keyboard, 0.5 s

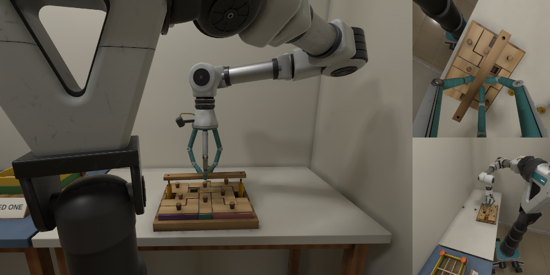R -6 262 599, -1 100 -2, -1 2 100, 22, tips 0 -25 200, 14 7 198, -9 7 199. Base. Camera 382, 0 24 97, 100 1 0

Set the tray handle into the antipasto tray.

> f12 s1 x15
